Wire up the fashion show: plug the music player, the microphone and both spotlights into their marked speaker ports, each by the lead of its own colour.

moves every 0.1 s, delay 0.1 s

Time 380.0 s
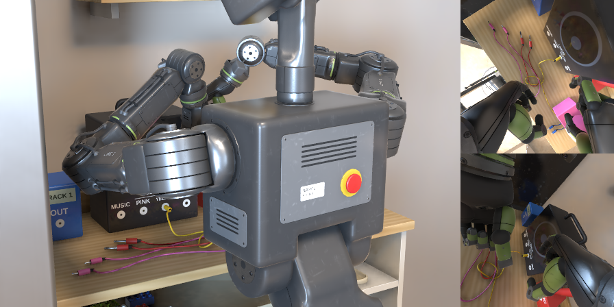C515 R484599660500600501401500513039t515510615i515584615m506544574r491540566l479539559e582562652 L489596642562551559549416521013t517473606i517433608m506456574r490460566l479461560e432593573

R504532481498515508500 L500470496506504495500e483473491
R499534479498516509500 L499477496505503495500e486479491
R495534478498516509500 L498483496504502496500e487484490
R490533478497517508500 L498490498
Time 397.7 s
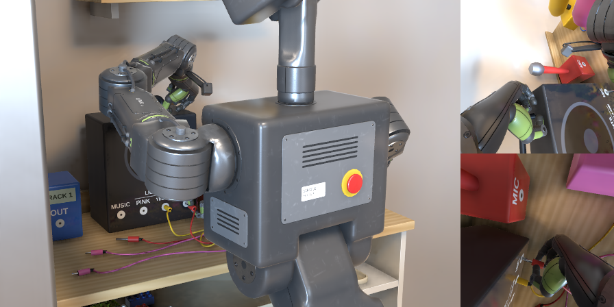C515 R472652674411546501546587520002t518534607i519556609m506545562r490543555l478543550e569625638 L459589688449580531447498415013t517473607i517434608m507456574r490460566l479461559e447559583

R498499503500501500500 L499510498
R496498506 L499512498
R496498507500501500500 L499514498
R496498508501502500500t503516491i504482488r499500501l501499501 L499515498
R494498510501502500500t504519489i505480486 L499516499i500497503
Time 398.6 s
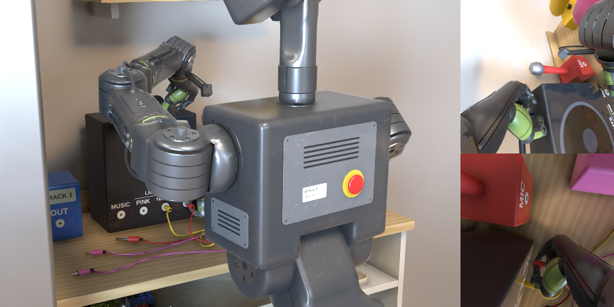C515 R470652677412547504547586518001t516534606i518556608m507545562r489543556l478542551e565623638 L459590687449580531447499415014t517473606i517432607m506456574r490460566l479461559e447560583

R493496514497503499500 L501516499i500500503e500501500
R494496513497502499500t507528479
R495497511 Li500501503
R495497512500501500500 L501515498
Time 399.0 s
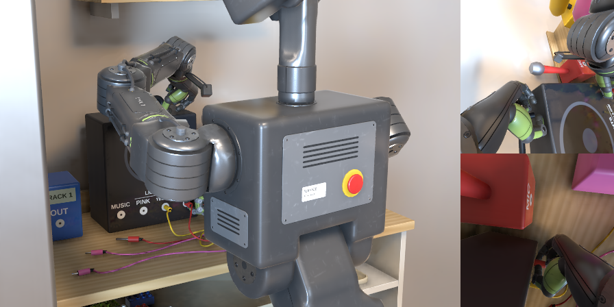C515 R468652680414550504550586512000t514536606i518558609m507545562r489543556l478542551e561621640 L459590687449580532447499415014t517472606i517431607m506456574r490460566l479461559e446559582

R494496514
L501516499i500503502
R495497513
R497498510 L501517501i501505501
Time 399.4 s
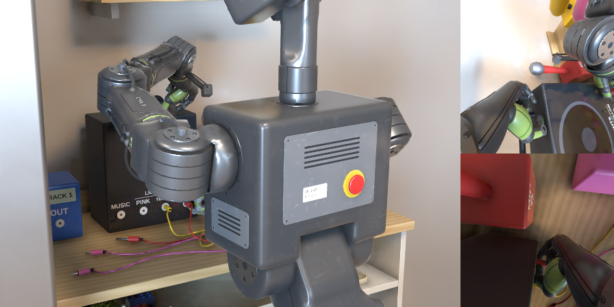C515 R468652680414551504551585510000t512538605i518559608m507545562r489543556l478542551e559621640 L459589686448580532447500415014t517472606i517430609m506456574r490460566l479461559e446559582

R499499506502500502500
R501500503505498503500 L500516501i501505500
R502500500506496503500 L500516500
R502500500504497502500 Li501504501
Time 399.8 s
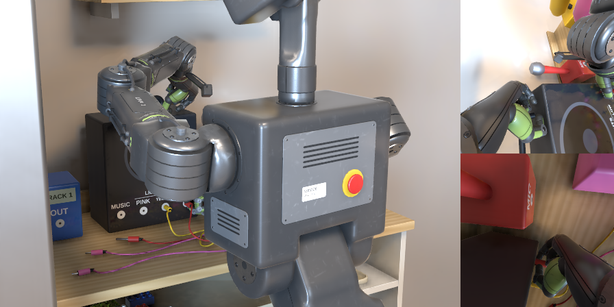C515 R468652680413549505549586514000t513537605i518559608m507545562r489543556l478542551e561622639 L459590687449580532447500415013t517472606i517433608m506456574r490460566l479461559e446559582

R501500501 L499515498i500503502
Lt500500501
Li500502503
Rt505521486i505475484 Lt500503501i500500503
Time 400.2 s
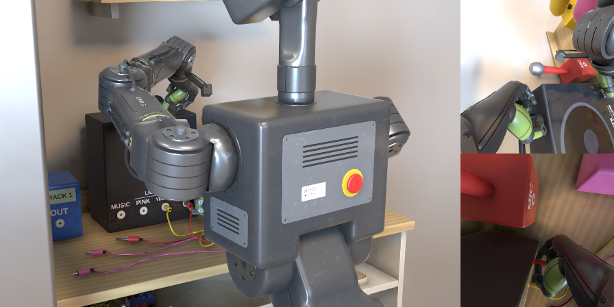C515 R468652680412547504547586518000t514537605i518559608m507545562r489543556l478542551e563623639 L459590688449580531447499415012t517472606i517434607m506456574r490460566l479461559e447559583

R500500500t502508496i502490496 L500512498i500499503
R499500499t500499500i500501500 L500508498t501504501
Rt500497500i499504500 L500504497i500498504
Rt500496500i499505499 L500500497
Rt502491500i499509499m500499505r500500503l501498502 L499496497i500497503
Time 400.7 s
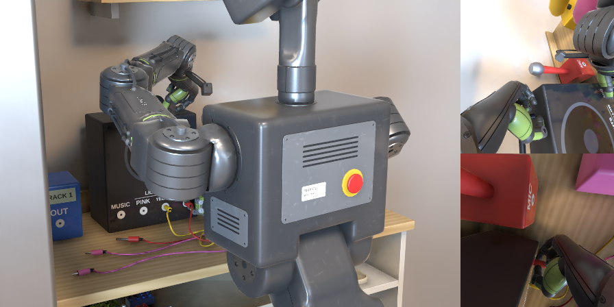C515 R468652680412547505547586518003t514535606i518560609m507545562r489543556l478542551e563623639 L459590688449580530447498415015t517476607i517434607m506456574r490460566l479461559e447559583

R501498498t503492501i499506499m500499506r500499504l501497503 L499491498t499499500i499496502
R506495496t503496501i500503500m500500506r500498507l501498506 L499486498
R512493495t501500500m500500506 L501484497i500499498
R514493494i500499500m500499505r500501503l500500503 L501488497i500501498
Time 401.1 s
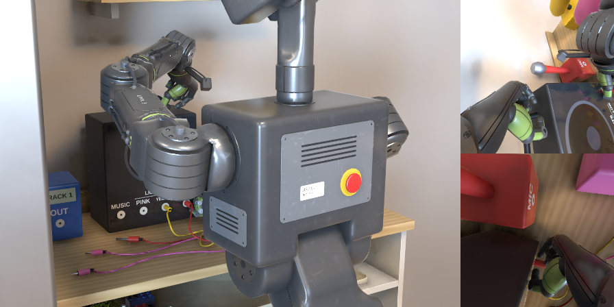C515 R469651680412547504547586518015t517526606i517567608m507545568r490541561l479539555e564623639 L459587688448581529447497415017t517475607i517431610m506456574r490460566l479461559e448557583

R513492494t500501500m500499504r500500502l500500502 Li500501498
R507485495502497499500l500500502
R501477496506495498500e502489509
R496471494510492496500m500500501r500499501
